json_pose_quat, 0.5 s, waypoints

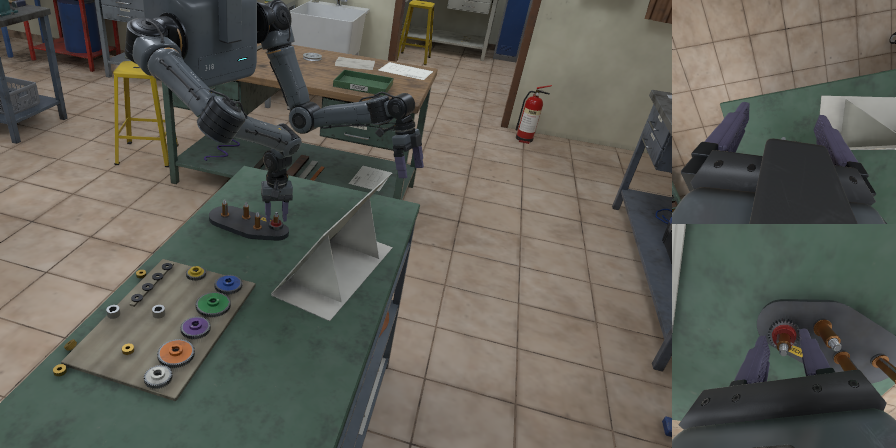R 323 -20 62, 0 0 -100, -65 -76 0, 43. L 608 310 226, 34 0 -94, 0 -100 0, 94. Base. Camera 1354 -1165 1031, -48 69 -54, 79 61 8
{"right": {"position": [0.323, -0.020, 0.062], "rotation": [0.001, -0.938, 0.347, 0.000], "gripper": 0.043}, "left": {"position": [0.608, 0.310, 0.226], "rotation": [0.001, -0.985, -0.001, -0.173], "gripper": 0.094}, "base": [0.000, 0.000, 0.000]}

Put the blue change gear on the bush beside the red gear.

{"right": {"position": [0.352, -0.104, 0.117], "rotation": [0.000, -0.938, 0.347, 0.000]}, "left": {"position": [0.609, 0.310, 0.226]}}
